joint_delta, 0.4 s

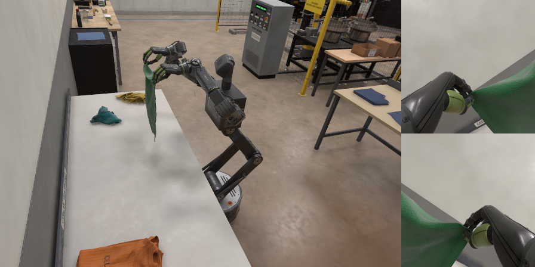R joints 115 28 -56 101 45 -99 55, 512 -103 1383, 67 -1 -74, 74 -1 67, 2, tips 16 43 122, 22 60 126, 4 60 126, -12 53 122, -28 55 109. L joints 135 39 -83 102 61 -81 64, 512 139 1381, 67 -1 -74, -74 1 -67, 0, tips 19 -45 122, 22 -61 126, 4 -57 124, -12 -54 122, -28 -55 109. Torso joints 386. Base. Camera 800 1458 2001, -32 -75 -58, -94 34 8

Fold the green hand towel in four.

R502495498498498499501498t501514494i499486495m501493497r500500500l500501500 L500506501502500502498500t498490496i499512495m500503498r500499500l500499500 B500501500
